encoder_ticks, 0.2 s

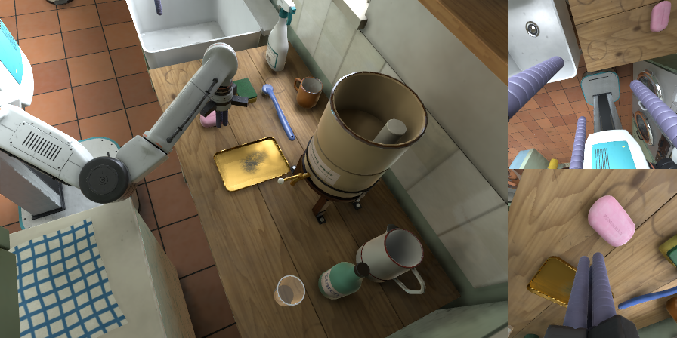R joints 64 50 129 91 20 138 160, 648 -338 64, 1 0 -100, 1 100 0, 8. L joints 152 4 42 87 4 -90 70, 557 -9 294, 0 0 -100, 0 -100 0, 116. Torso joints 652. Camera 446 -912 849, 26 42 -87, 92 -38 9
2778,2617,3520,3080,2274,3621,3871,8,3781,2099,2529,3037,2098,1024,2844,116,652

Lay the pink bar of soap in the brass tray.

2784,2609,3515,3088,2271,3631,3881,48,3781,2099,2529,3037,2098,1025,2844,116,652
